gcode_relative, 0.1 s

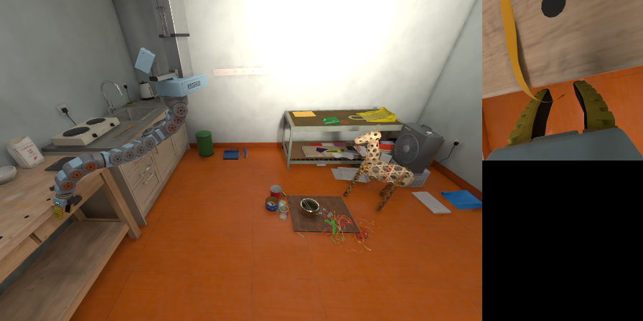R 855 -294 802, 32 -30 -90, -91 -38 -20, 42. Base. Camera 1108 936 1588, -76 -36 -54, -41 91 -4

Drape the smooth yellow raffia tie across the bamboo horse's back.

G91 G1 X-0.3 Y0.1 Z0.4 A0.0 B0.0 C0.0 S3.5
